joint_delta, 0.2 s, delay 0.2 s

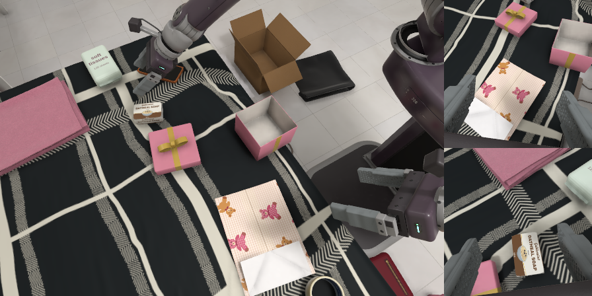R joints 36 58 23 54 86 10 85, 623 -548 743, 65 -26 -71, -38 -93 -1, 88. L joints -11 3 35 120 109 37 9, 402 -4 868, 36 -64 -68, -93 -27 -24, 94. Torso joints 574. Camera 664 13 1330, -20 -40 -90, -88 48 -1

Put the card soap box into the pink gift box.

R500496490514499500500500 L499494495501488496516500 T454
